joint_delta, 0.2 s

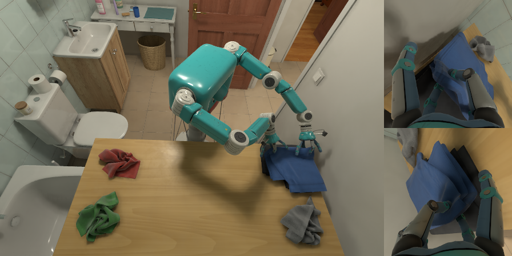R joints 82 23 -82 87 43 -92 -43, 562 -80 923, 60 -28 -75, -39 71 -58, 2, tips 0 2 119, 75 0 122, 0 17 119, -77 0 122. L joints 91 9 -146 24 -134 -29 97, 737 36 921, 56 -61 -57, 36 -43 82, 2, tips 0 9 122, 76 0 122, 0 -7 117, -76 0 122. Torso joints 450. Base. Camera 392 -786 1881, -28 50 -82, 84 54 4

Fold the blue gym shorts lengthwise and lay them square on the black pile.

R501491499489505494498498t500523478i500500499m500466473r499500500 L501506506510502498487498t500472476i500500500m500529473r500500500
